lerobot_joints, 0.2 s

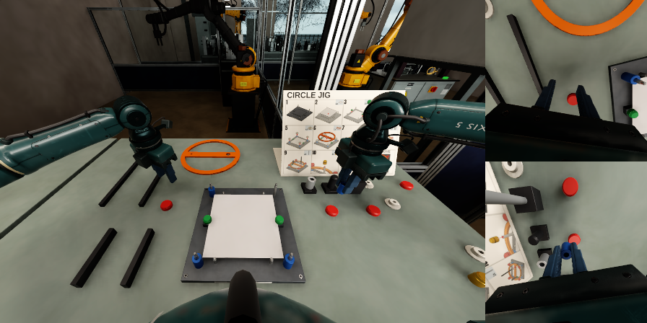R joints 117 59 -114 111 -78 85 -49, 424 -277 940, 0 -1 -100, -99 -12 0, 18. L joints 84 51 -77 103 85 -94 22, 483 236 922, 11 -3 -99, -47 -88 -2, 41. Torso joints 323. Base. Head 0 38. Camera 116 0 1263, 79 0 -61, 0 -100 0
{"right_j1.pos": 117.3, "right_j2.pos": 59.0, "right_j3.pos": -114.4, "right_j4.pos": 110.6, "right_j5.pos": -77.5, "right_j6.pos": 85.1, "right_j7.pos": -48.9, "right_grip.pos": 17, "left_j1.pos": 84.3, "left_j2.pos": 51.3, "left_j3.pos": -77.0, "left_j4.pos": 102.7, "left_j5.pos": 84.8, "left_j6.pos": -94.0, "left_j7.pos": 22.4, "left_grip.pos": 37, "t1.pos": 322.8, "forward.pos": 0.0, "left.pos": 0.0, "turn_left.pos": 0.0, "pan.pos": 0.1, "tilt.pos": 37.9}

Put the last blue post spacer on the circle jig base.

{"right_j1.pos": 116.6, "right_j2.pos": 50.9, "right_j3.pos": -113.0, "right_j4.pos": 109.2, "right_j5.pos": -74.8, "right_j6.pos": 83.0, "right_j7.pos": -49.5, "right_grip.pos": 0, "left_j1.pos": 83.9, "left_j2.pos": 49.4, "left_j3.pos": -77.0, "left_j4.pos": 92.5, "left_j5.pos": 82.2, "left_j6.pos": -91.9, "left_j7.pos": 20.4, "left_grip.pos": 37, "t1.pos": 322.4, "forward.pos": -0.1, "left.pos": -0.1, "turn_left.pos": 0.0, "pan.pos": 0.1, "tilt.pos": 37.9}
